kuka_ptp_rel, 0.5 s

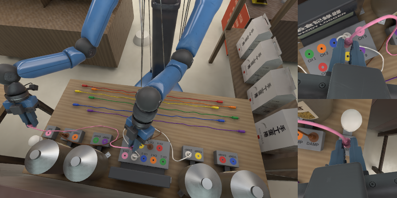R joints 31 43 71 18 -88 -48, 694 -503 962, 52 4 -85, 31 -94 14, 12. L joints -21 45 72 1 -86 -14, 727 -41 986, 47 -20 -86, -55 -83 -11, 13. Torso joints 632. Base. Camera 818 39 1541, -47 -8 -88, -14 99 -2

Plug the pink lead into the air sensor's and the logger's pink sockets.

R: PTP_REL {A1 2.82, A2 -6.00, A3 -3.88, A4 9.83, A5 14.41, A6 3.87}
R: GRIP(0.0)
L: PTP_REL {A1 -2.64, A2 -4.37, A3 -9.76, A4 0.17, A5 23.89, A6 11.13}
L: GRIP(0.0)
